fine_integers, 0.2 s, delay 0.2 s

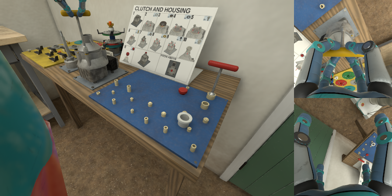R 382 -249 1301, 0 0 -100, 0 100 0, 126, tips 0 -73 123, 72 0 123, 0 72 123, -72 0 123. L 296 564 1057, 0 1 -100, -93 -37 -1, 18, tips 0 15 122, 16 0 122, 0 -17 122, -16 0 122. Base. Head 47 37. Camera 135 63 1089, 54 58 -61, 73 -68 0
38234,-24898,130124,4,-31404,-7,12610,0,-7256,12322,7237,0,12328,0,7238,12328,-7239,0,12327,29625,56445,105669,-25932,17553,92,1836,0,1521,12196,1575,0,12175,0,-1655,12183,-1571,0,12182,0,0,0,8233,6530

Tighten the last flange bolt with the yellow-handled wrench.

38279,-24872,130114,3,-31407,-3,12610,0,-7253,12323,7235,0,12329,0,7235,12329,-7235,0,12329,29642,56529,106207,-27634,14600,122,382,-200,-181,11208,-224,600,11105,-800,339,11088,838,500,10681,-25,8,0,8221,6522
